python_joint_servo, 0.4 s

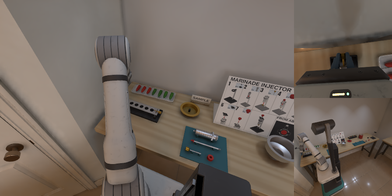R joints 61 38 101 31 34 -83, 405 -483 55, 34 -2 -94, -4 -100 1, 17. Torso joints 516. Base. Head -67 43. Camera -44 74 693, 28 -67 -68, -92 -39 0
arm.servo_j([1.059, 0.665, 1.756, 0.538, 0.595, -1.455])
arm.gripper.move(0.017)
torso.move(0.516)
base.move(0.000, 0.000, 0.000)
head.move(-1.174, 0.751)

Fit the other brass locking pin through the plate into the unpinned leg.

arm.servo_j([1.073, 0.657, 1.774, 0.546, 0.592, -1.477])
arm.gripper.move(0.000)
